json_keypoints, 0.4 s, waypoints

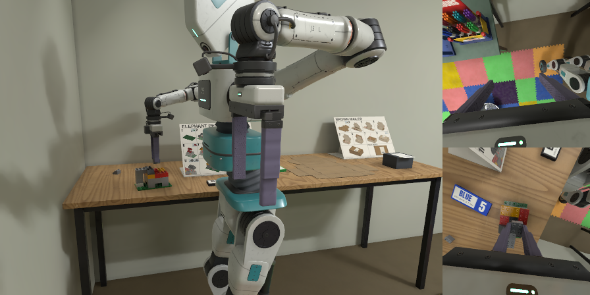R 304 -370 916, -1 0 -100, -17 98 0, 31. L 186 597 1092, 0 0 -100, 0 -100 0, 128. Base. Camera 367 1071 1257, -25 -95 -20, -97 26 1
{"right": {"points": [304.4, -369.5, 1036.0, 308.1, -394.4, 915.9, 299.3, -344.6, 916.0]}, "left": {"points": [186.2, 596.6, 1211.7, 186.0, 522.7, 1091.7, 186.0, 670.7, 1091.8]}, "base": [0.0, 0.0, 0.000]}

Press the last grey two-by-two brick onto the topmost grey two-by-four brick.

{"right": {"points": [303.8, -369.5, 1036.2, 305.0, -379.4, 916.2, 301.5, -359.7, 916.2]}, "left": {"points": [185.2, 596.7, 1211.7, 185.2, 522.7, 1091.7, 185.2, 670.7, 1091.7]}, "base": [44.3, 0.0, 0.000]}
